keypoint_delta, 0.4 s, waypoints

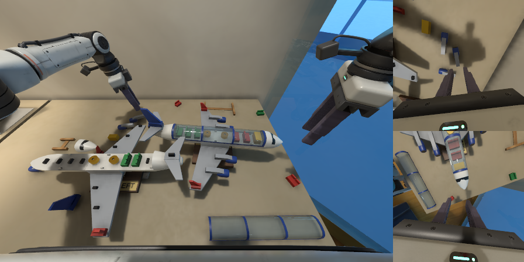R 312 276 234, 0 100 0, 50 0 87, 45. L -280 385 497, 16 99 7, -39 0 92, 31. Base. Head 0 49. Camera 476, 0 75 66, 100 0 0

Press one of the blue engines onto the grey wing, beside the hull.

R500500500 L501529500500500501500501501 E500500
